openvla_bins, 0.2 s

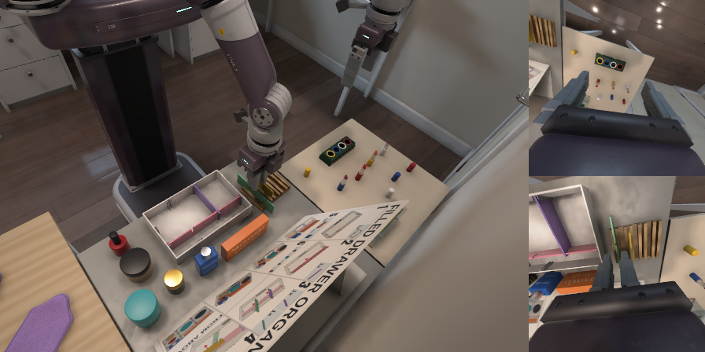R -18 11 705, -12 61 79, 70 -51 50, 17. L 229 -252 732, -11 60 79, 64 -56 52, 94. Base. Camera 645, 12 -60 -79

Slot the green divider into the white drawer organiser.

127 132 133 128 129 128 46 128 128 128 128 128 128 255 128 128 128
